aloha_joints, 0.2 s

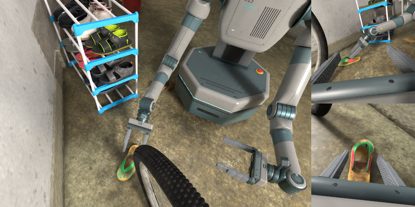R joints 6 14 -6 81 -156 28 -11, 699 -289 67, 84 13 -53, 16 -99 0, 78. L joints 22 8 5 69 91 -100 85, 581 94 242, -5 -99 -9, -99 5 -9, 128. Torso joints 156. Camera 995 -94 893, -60 -21 -77, -43 90 9
[0.380, 0.148, 0.079, 1.206, 1.593, -1.743, 1.491, 1.00, 0.111, 0.243, -0.113, 1.413, -2.729, 0.493, -0.187, 0.61, 0.156]

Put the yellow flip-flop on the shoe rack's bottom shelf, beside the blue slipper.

[0.380, 0.148, 0.079, 1.203, 1.593, -1.743, 1.489, 1.00, 0.180, 0.233, -0.157, 1.259, -2.707, 0.398, -0.205, 0.60, 0.157]
